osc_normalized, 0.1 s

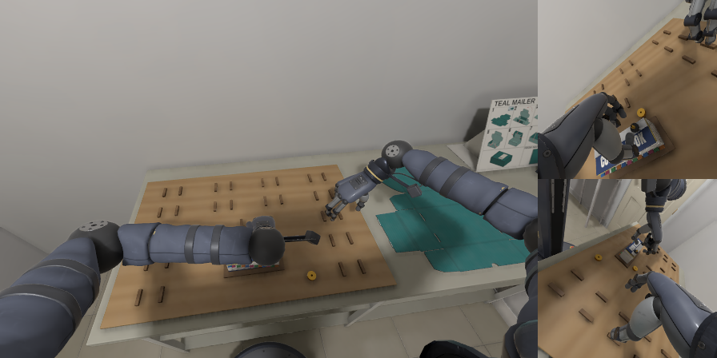R 479 -299 983, 0 0 -100, -17 99 0, 80, tips 15 -1 124, 23 94 126, 7 95 125, -10 40 66, -21 39 59. L 424 -48 957, 0 0 -100, -100 1 0, 18, tips 17 -24 106, 17 -70 108, 6 -44 74, -10 -41 66, -21 -39 60. Base. Camera 129 -12 1550, 67 -9 -73, -13 -99 0

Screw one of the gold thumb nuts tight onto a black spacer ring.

[-0.002, 0.127, -0.004, 0.000, 0.000, 0.000, -0.22, 0.000, 0.023, -0.001, 0.000, -0.024, 0.000, 0.000, -0.023, 0.000, 0.000, 0.000, 0.000, 0.000, 0.000, 0.000, -0.026, 0.118, 0.029, 0.002, 0.003, -0.049, 0.62, 0.000, 0.000, 0.000, 0.000, 0.000, 0.000, 0.000, 0.000, 0.000, 0.000, 0.000, 0.000, 0.000, 0.000, 0.000, 0.000, 0.000, 0.000]
